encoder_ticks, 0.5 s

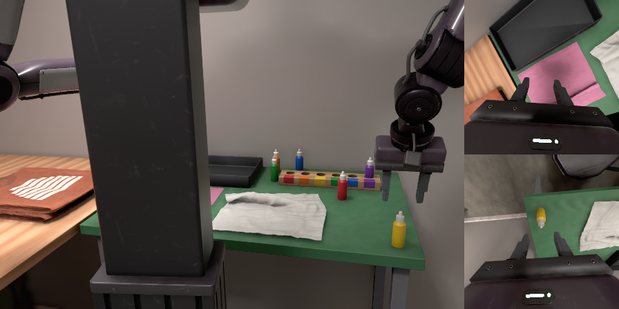R joints -7 94 -86 120 26 -28 88, 150 -399 109, 32 -6 -94, 17 99 0, 50. L joints -5 25 -29 110 -29 -74 20, 412 124 145, 34 0 -94, -67 -71 -24, 50. Torso joints 933. Base. Camera -594 -161 416, 95 11 -29, 10 -99 -4
1964,3113,1065,3414,2341,1734,3052,50,1989,2333,1722,3299,1717,1207,2273,50,933,0,0,2048

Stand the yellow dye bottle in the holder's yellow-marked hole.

1953,3110,1055,3415,2353,1730,3048,50,1989,2333,1722,3299,1717,1207,2273,50,933,0,0,2048
